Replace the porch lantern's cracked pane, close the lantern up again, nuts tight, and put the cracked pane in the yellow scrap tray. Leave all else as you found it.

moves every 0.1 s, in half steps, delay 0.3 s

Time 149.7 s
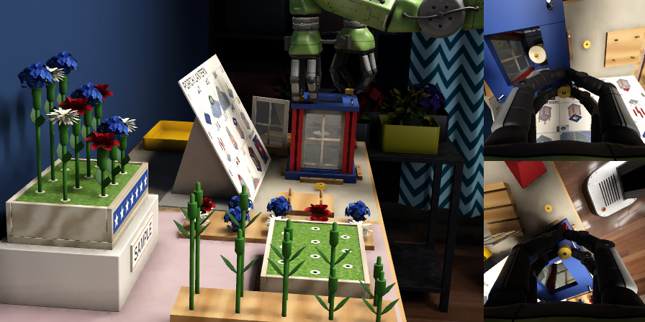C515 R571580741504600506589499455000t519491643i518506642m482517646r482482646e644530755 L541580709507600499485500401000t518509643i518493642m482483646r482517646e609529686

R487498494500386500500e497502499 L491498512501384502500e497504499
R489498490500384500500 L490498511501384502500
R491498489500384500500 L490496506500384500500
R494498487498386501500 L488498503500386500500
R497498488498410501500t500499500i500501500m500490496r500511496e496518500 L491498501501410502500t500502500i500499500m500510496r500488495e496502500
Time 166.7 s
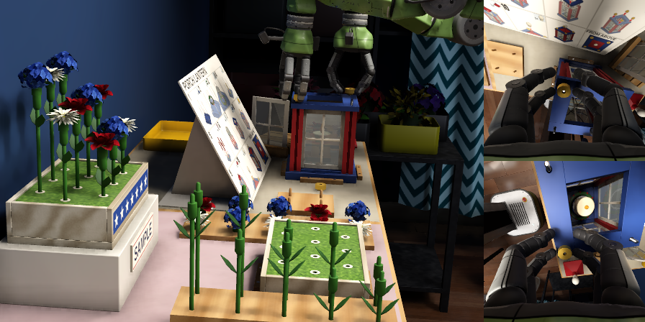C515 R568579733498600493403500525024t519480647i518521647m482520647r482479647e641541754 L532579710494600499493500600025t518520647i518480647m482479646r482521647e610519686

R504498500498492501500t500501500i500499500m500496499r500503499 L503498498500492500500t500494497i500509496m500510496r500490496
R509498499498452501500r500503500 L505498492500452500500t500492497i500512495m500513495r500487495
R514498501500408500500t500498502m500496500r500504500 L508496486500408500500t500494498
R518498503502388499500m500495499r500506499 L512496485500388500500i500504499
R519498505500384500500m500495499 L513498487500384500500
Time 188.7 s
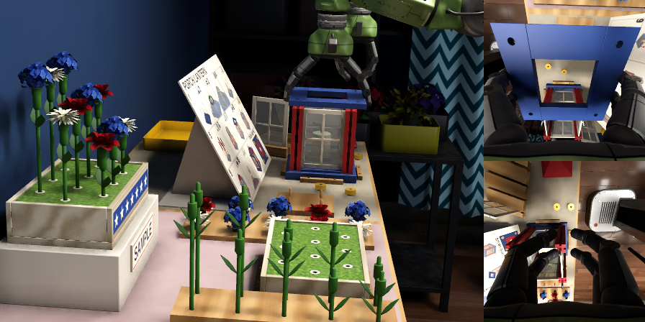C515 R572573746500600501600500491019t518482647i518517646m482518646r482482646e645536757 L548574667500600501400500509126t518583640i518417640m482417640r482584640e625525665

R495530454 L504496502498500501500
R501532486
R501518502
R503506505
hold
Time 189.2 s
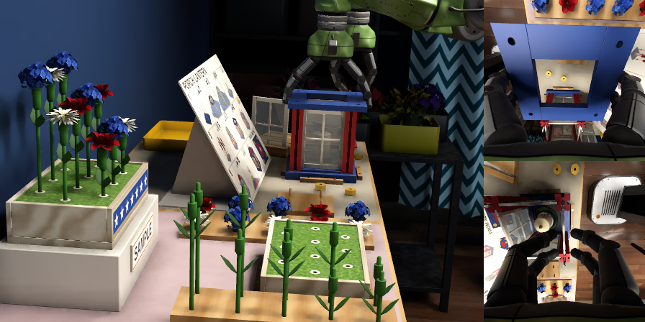C515 R568578722500600501600500491019t518482647i518517646m482518646r482482646e637538747 L548574661500600501400500509126t518583640i518417640m482417640r482584640e625523664

Lt500451508m500570505
hold
hold
hold
hold
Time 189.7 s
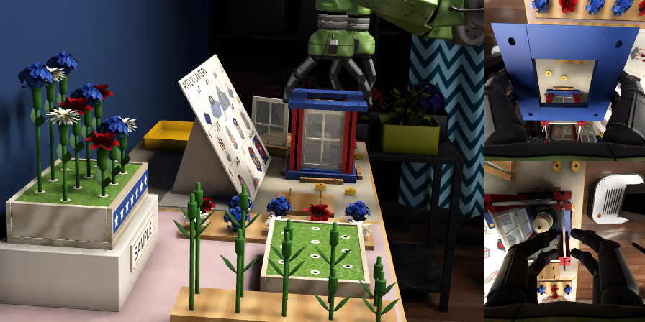C515 R568580722500600500600500491019t518482647i518517646m482518646r482482646e638540748 L548574661500600500400500509126t518583640i518417640m482417640r482584640e625522664

R504498502 L502498503
L503498505
R502498503
Re509464504
hold
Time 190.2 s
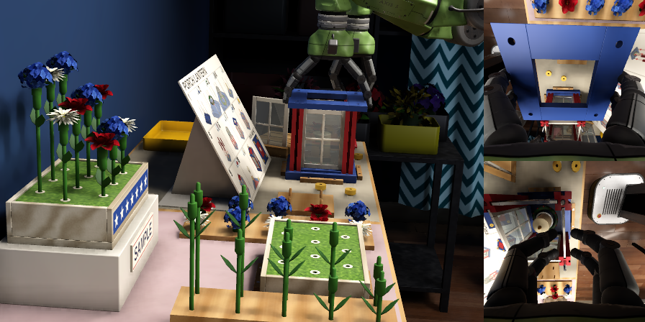C515 R568580722500600500600500491019t518482647i518517646m482518646r482482646e638540748 L548574661500600500400500509126t518583640i518417640m482417640r482584640e625522664

hold
R504516502
R504534502
R503542501
R501544502
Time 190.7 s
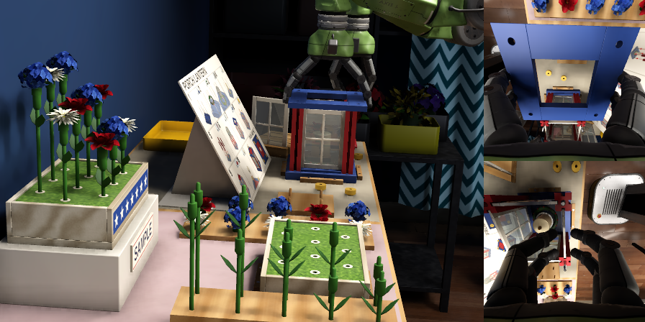C515 R568580723500600500600500491019t518482647i518517646m482518646r482482646e638540748 L548574662500600500400500509126t518583640i518417640m482417640r482584640e625523664

R501540502
R503532501t500503500i500497500m500498500r500502500
R504518502t500505500i500495500m500496500r500505500
Rt500505500m500495500
Rt500505500i500495500m500495500r500505500
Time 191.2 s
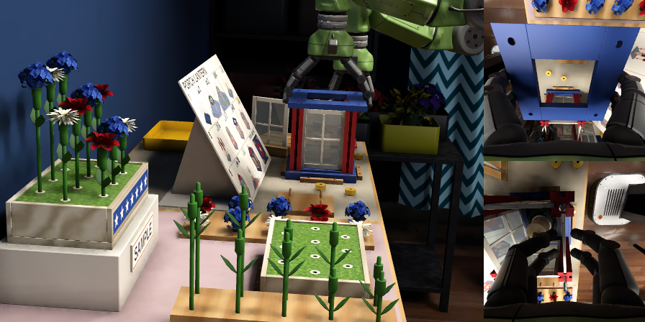C515 R568592723500600500600500491019t518482647i518517647m482518646r482482646e639547748 L548574662500600500400500509126t518583640i518417640m482417640r482584640e625523664

Rt500505500i500495500m500495500r500505500
Rt500505500i500495500m500495500r500505500 Lt500450508i500571504m500569505
Rt500505500i500495500m500495500r500505500
Rt500501500i500498500m500495500r500505500
R503498501t500502499i500497499m500498499r500502499
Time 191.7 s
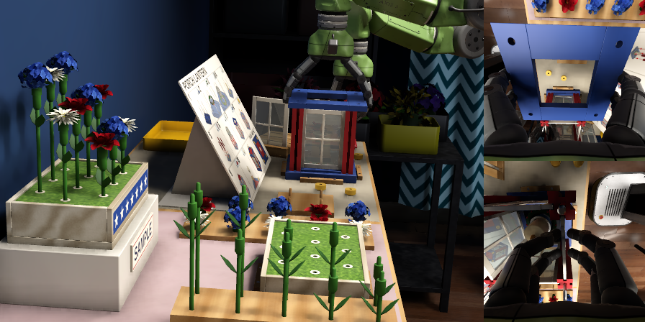C515 R568594723500600500600500491006t518489647i518511647m482512646r482488647e639548748 L548574662500600500400500509126t518583640i518417640m482417640r482584640e625523664

Rt500517490i500475486m500477487r500523487
Rt500532479i500458468m500459468r500541468
Rt500539468i500450451m500450452r500549452
R501496502t500538470i500450453m500451454r500548454
R503484501m500452455r500548455
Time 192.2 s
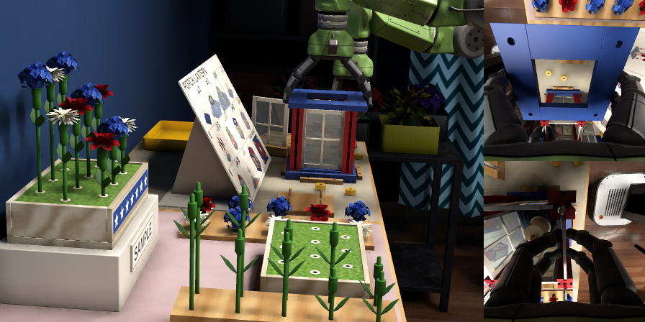C515 R568594723500600500600500491000t518492647i518508647m482508646r482492646e639548748 L548574662500600500400500509126t518583640i518417640m482417640r482583640e625523664

R503472501
R503460501
R503452501
R503436501
R503422501
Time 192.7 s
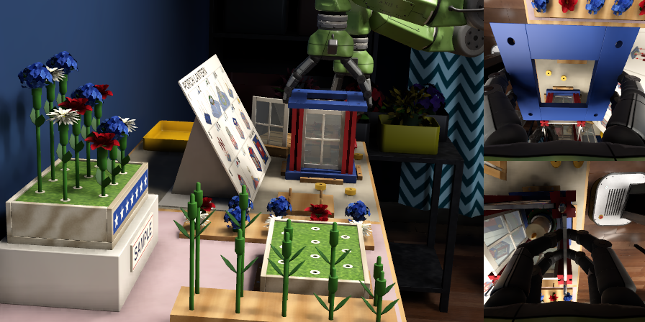C515 R568591723500600500600500491000t519494645i518507646m482507645r482494645e639546748 L548574662500600500400500509126t518583640i518417640m482417640r482583640e625523664

R502416503
R504416502
R503416501
R503418501
R503430501
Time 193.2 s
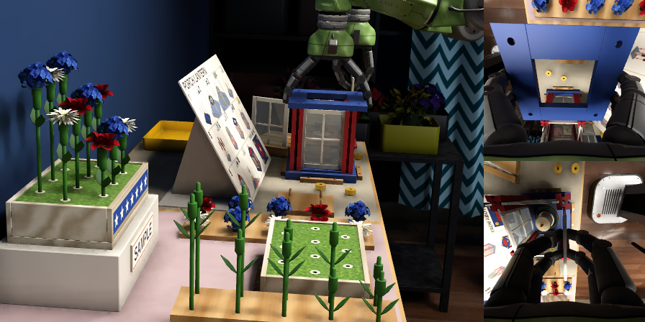C515 R568573723500600500600500491000t519494645i518507646m482507645r482494645e637536748 L548574662500600500400500509126t518583640i518417640m482417640r482583640e625523664

R499442503
R488456503
R473464505
R449474508
R432480519500506500500
